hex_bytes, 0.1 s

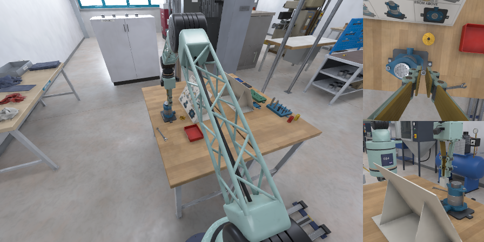R -98 669 980, 0 100 0, 29 0 -96, 12. Camera 858, 0 66 75, 100 0 0

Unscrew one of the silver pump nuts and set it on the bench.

8458457FC7EE7F8A04F39
